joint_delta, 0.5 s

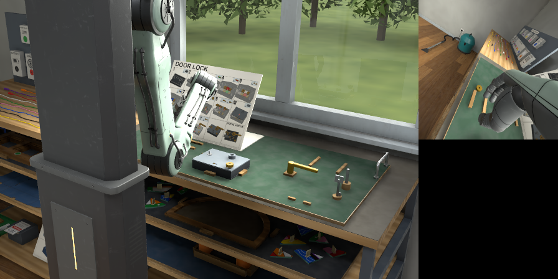R joints -14 6 111 33 -98 -54, 477 219 89, 0 0 -100, 21 98 0, 39, tips 19 27 148, 31 85 150, 8 85 150, -13 48 80. Torso joints 731. Base. Camera -800 -758 735, 78 51 -37, 55 -83 1

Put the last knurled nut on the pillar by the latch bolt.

R457573392550436353499t500500500i500500500m500500499r500501499 B500500500
